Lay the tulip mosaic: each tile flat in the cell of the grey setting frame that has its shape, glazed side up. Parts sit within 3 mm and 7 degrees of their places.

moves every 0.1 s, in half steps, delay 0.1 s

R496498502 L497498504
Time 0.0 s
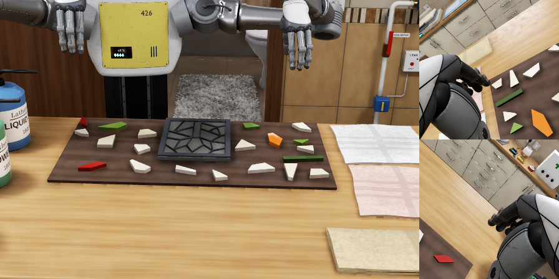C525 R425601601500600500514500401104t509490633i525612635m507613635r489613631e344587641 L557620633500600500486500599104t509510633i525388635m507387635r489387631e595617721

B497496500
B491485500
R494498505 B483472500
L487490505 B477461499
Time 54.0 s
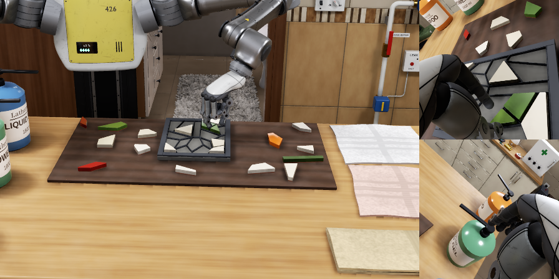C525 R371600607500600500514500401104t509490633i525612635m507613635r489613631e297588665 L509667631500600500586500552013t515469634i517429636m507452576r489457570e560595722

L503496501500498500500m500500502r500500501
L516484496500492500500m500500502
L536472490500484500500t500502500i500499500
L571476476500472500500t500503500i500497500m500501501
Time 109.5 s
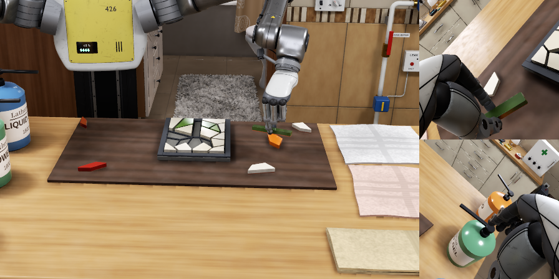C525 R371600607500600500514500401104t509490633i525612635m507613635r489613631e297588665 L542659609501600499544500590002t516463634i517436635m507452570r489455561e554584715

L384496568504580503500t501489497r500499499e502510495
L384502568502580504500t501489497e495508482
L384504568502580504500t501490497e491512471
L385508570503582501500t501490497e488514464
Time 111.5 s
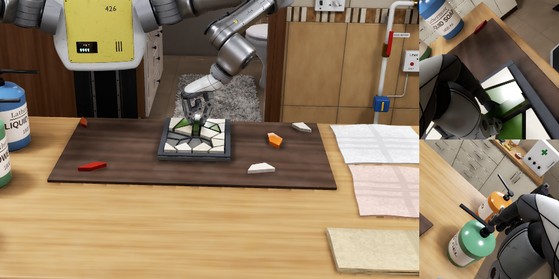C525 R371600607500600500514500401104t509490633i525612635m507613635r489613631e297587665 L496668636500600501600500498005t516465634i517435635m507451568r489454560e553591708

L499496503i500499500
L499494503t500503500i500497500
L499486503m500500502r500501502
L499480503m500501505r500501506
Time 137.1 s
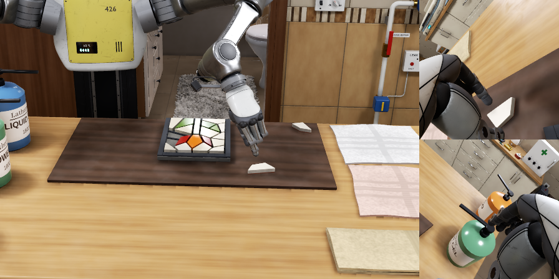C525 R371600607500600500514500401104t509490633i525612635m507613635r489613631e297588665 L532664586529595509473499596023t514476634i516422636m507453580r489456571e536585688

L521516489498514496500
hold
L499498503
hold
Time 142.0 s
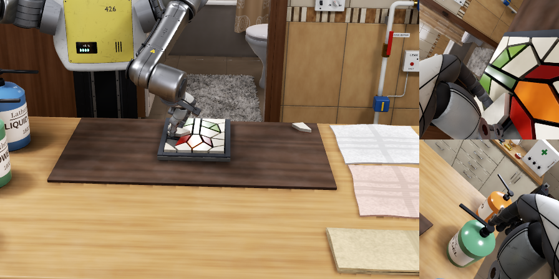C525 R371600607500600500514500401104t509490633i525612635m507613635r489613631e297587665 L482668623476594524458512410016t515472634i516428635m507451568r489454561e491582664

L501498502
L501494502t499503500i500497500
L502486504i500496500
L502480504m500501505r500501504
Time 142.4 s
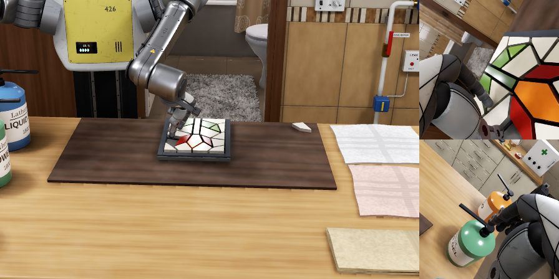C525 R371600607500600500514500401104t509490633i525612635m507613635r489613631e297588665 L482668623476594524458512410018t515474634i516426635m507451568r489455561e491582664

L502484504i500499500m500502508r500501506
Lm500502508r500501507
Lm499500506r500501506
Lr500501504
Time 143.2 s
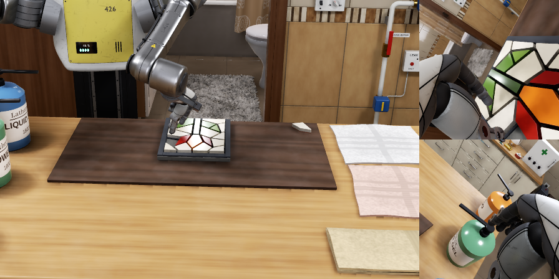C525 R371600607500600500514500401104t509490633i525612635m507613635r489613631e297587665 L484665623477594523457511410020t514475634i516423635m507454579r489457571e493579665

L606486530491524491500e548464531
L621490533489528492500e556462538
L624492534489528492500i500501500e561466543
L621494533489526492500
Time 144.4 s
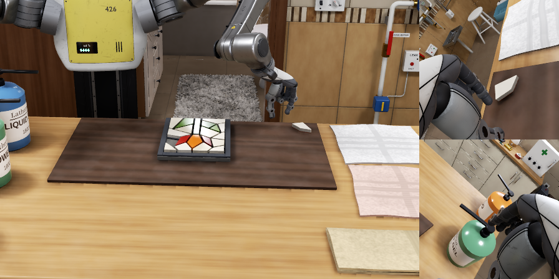C525 R371600607500600500514500401104t509490633i525612635m507613635r489613631e297587665 L561663643498600505414501449022t514476634i516423635m507453580r489457571e549577711

L556522516492512497500
L524516508
hold
L499498503
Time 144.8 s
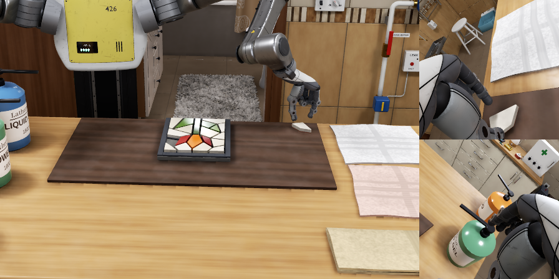C525 R371600607500600500514500401104t509490633i525612635m507613635r489613631e297588665 L571667646499600501410500456022t514476634i516423635m507453580r489457571e553580716

hold
L499500503
L499516503499498498500e502516490
L499530503499494498500e504528486
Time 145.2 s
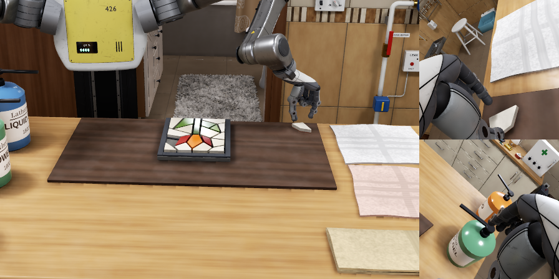C525 R371600607500600500514500401104t509490633i525612635m507613635r489613631e297588665 L571667646500600500411500455022t514476634i516423635m507453580r489457571e553580717

L501532502
L499524503t501498500i500502500
L496512502t501495500i500505500
Lt501495500i500505500
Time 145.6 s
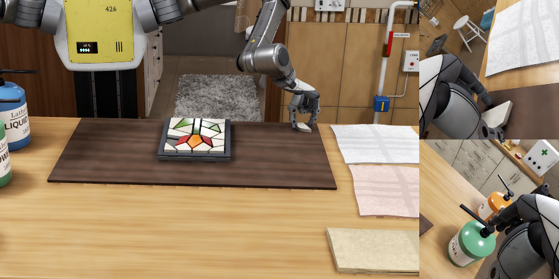C525 R371600607500600500514500401104t509490633i525612635m507613635r489613631e297588665 L572674646500600500412501453020t514475634i516423636m507453580r489457571e554585715

Lt501495500i500505500
Lt501496500i500506500
Lt500499500i500502500
Lt500496498i500506498m500500499r500500499
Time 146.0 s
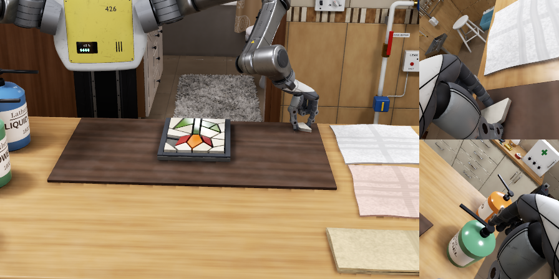C525 R371600607500600500514500401104t509490633i525612635m507613635r489613631e297588665 L571674646500600500412500453014t515471634i517428636m507453580r489457571e554585715

Lt500491497i501510497m500500497r500500497
L499494503t501489497i502511497m500500496
L499480503t501489498r500500497
L496464500t501489498m500500497r500500497
L482448496500502500500t501489497i501510497m500500497r500500497
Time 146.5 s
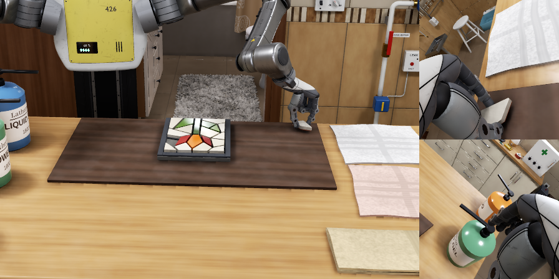C525 R371600607500600500514500401104t509490633i525612635m507613635r489613631e297588665 L571672646500600500412500453012t515470634i517430635m507453576r490457568e554584715

L460440489500506500500t501489497m500500497r500500497
L422448476500514500500t501489497m500500497r500499497
L387466465500522500500t501490497m500500497r500499497e468474456
L369478458501524502500t501490497m500500497r500499497
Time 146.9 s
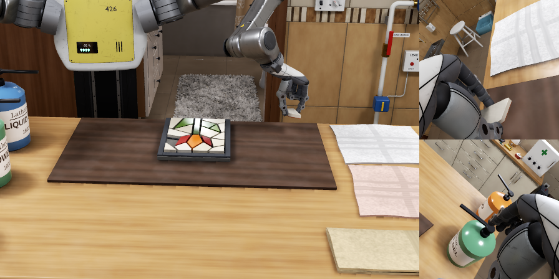C525 R371600607500600500514500401104t509490633i525612635m507613635r489613631e297588665 L559661642500600499408500460012t515469634i517429635m507453572r489456564e552580715

L368484456501524502500t501490498m500499497
L371490457500524500500
L372494459500524500500t501490498m500499499r499498499e445490430
L372498459501524502500t501489497e437490427
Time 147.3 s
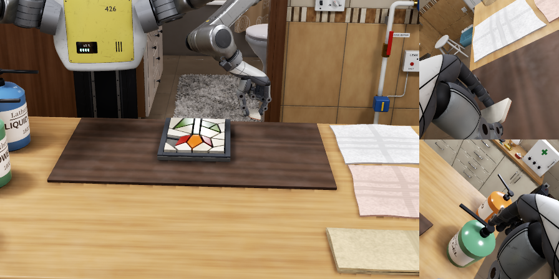C525 R371600607500600500514500401104t509490633i525612635m507613635r489613631e297588665 L532659632501600500403501477012t515470634i517430635m507452568r489455561e544576703

L370500460501524502500e432494427
L370504460501524502500e429500429
L372506459499524503500t501490498e426504433
L375508460498524501500e420510434
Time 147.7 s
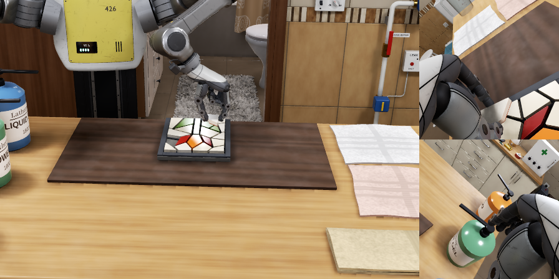C525 R371600607500600500514500401104t509490633i525612635m507613635r489613631e297587665 L503659622501600500400501495012t515469634i517430635m507452568r489453560e530574688

L380510461498522501500e420514438
L411520472501516502500e438520451
L444528484499512503500e460522467
L477520494
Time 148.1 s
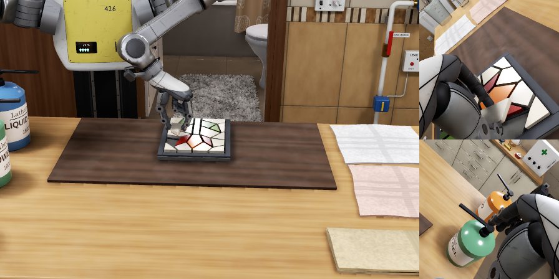C525 R371600607500600500514500401104t509490633i525612635m507613635r489613631e297587665 L480664614500600501401500510013t515470634i517430635m507452568r489453560e512577674

L496506500
hold
hold
hold
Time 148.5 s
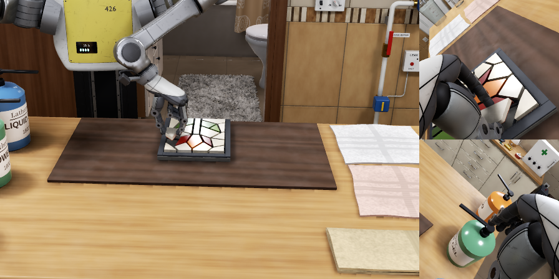C525 R371600607500600500514500401104t509490633i525612635m507613635r489613631e297587665 L479665613500600500401500511013t515470634i517430635m507452568r489453560e512578673

hold
L498506501496500484500
L495514503494500471500
L492516502498500479500
L498512501t501492498i501507498
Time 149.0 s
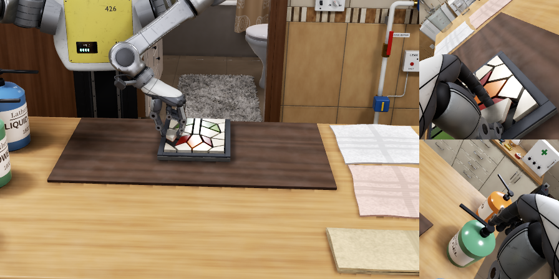C525 R371600607500600500514500401104t509490633i525612635m507613635r489613631e297587665 L479666613510599498401510511013t515470634i517430635m507452568r489453560e507579670

L504506503t500497499i500502499
L505502504t500501500i500499500
L502500504
Lt500501500
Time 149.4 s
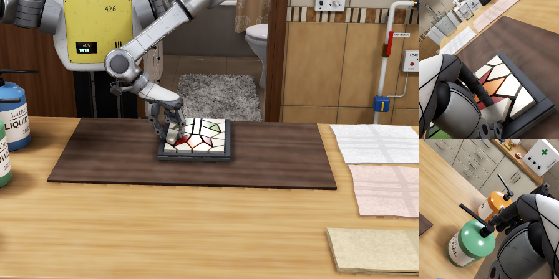C525 R371600607500600500514500401104t509490633i525612635m507613635r489613631e297587665 L479668613514599498402514511014t515470634i517428635m507452568r489453560e505580669

L499496503t500501500i500499500
L501494502t499502500i500498500
L501486502t500503500m500500501
L502480504i500498500m500501506r500502505
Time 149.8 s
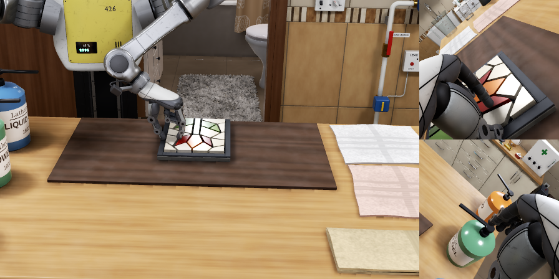C525 R371600607500600500514500401104t509490633i525612635m507613635r489613631e297587665 L479668613514599498402514511017t515473634i517427635m507452568r489453560e505579669

L502484504r501503507
Li499499500m500500507r501503507
Lm500500506r500501505
Lm500500505r500500504
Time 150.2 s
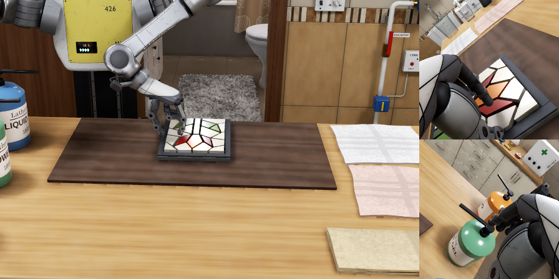C525 R371600607500600500514500401104t509490633i525612635m507613635r489613631e297587665 L479665613514599498402514511019t514474634i517425635m507453575r489457567e506578670

L504498503
L516488505498504501500m500500502
L536476508499508503500t500502500i500497500
L568470514502516504500t499506500i500494500
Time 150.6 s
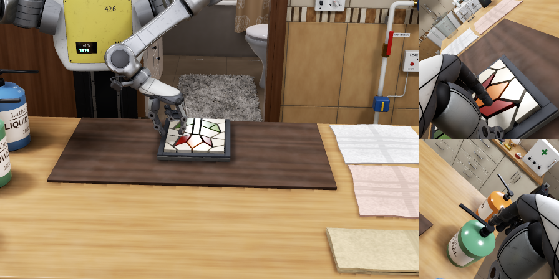C525 R371600607500600500514500401104t509490633i525612635m507613635r489613631e297587665 L480665613513599498402514512019t514474634i516425635m507453580r489457571e507578671

L597470517500524504500t499509500i500491500e592480562
L611466518501528506500t498510500i500490500e600480578
L612460520502530508500e599486590
L610458521503528505500e595494595
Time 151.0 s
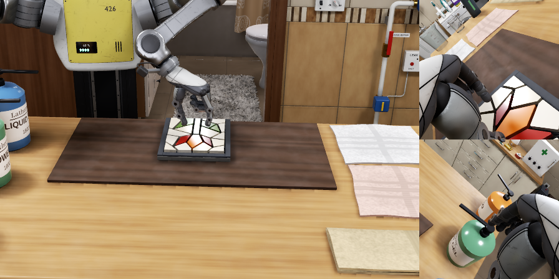C525 R371600607500600500514500401104t509490633i525612635m507613635r489613631e297587665 L498658616510599497404510528033t513483634i516415635m507453580r489457571e525573684

L610458519503528505500e584500596
L609458517503528505500e574502597
L609458517503528505500e565506597
L610458519503528505500e556510593
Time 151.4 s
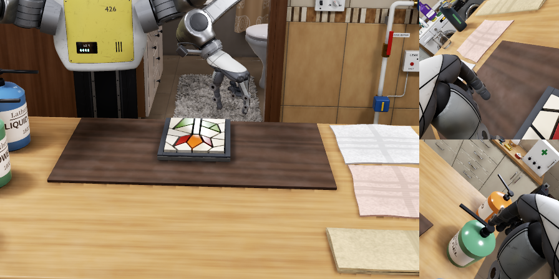C525 R371600607500600500514500401104t509490633i525612635m507613635r489613631e297588665 L522649620504600498412505548038t512487634i516412635m507453580r489457571e544572706

L604458517503526505500
L577468514502520504500
L548480509500512500500
L521490505500506500500
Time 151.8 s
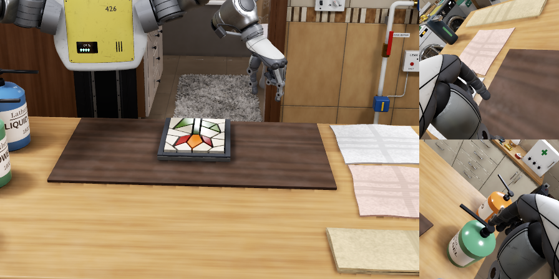C525 R371600607500600500514500401104t509490633i525612635m507613635r489613631e297588665 L543642624500600500423500564038t512487634i516412635m507453580r489457571e554574725

hold
hold
hold
hold
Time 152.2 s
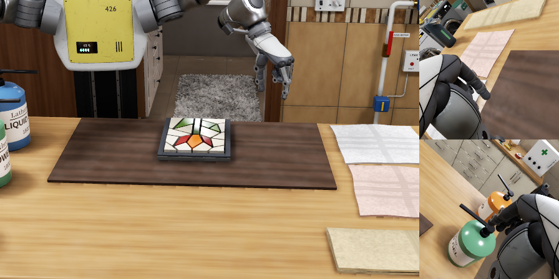C525 R371600607500600500514500401104t509490633i525612635m507613635r489613631e297588665 L546641625500600500425500566038t512487634i516412635m507453580r489457571e555575727

hold
hold
L496496500
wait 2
L499498503
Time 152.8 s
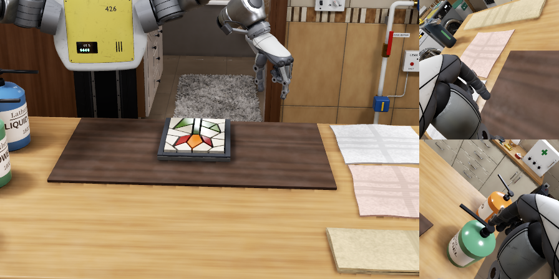C525 R371600607500600500514500401104t509490633i525612635m507613635r489613631e297588665 L545640624500600500425500566038t512487634i516412635m507453580r489457571e554575727

hold
hold
hold
hold
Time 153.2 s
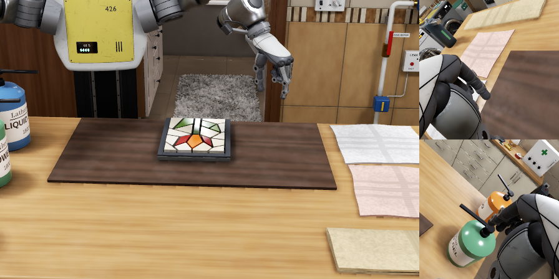C525 R371600607500600500514500401104t509490633i525612635m507613635r489613631e297588665 L545640624500600500425500566038t512487634i516412635m507453580r489457571e554575727

hold
hold
hold
hold
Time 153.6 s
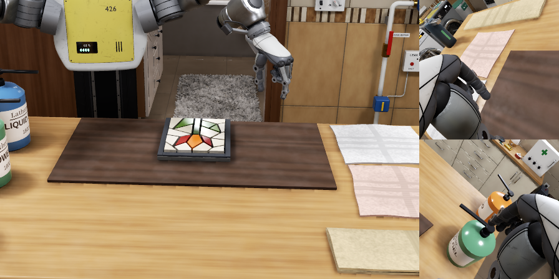C525 R371600607500600500514500401104t509490633i525612635m507613635r489613631e297588665 L545640624500600500425500566038t512487634i516412635m507453580r489457571e554575727

done
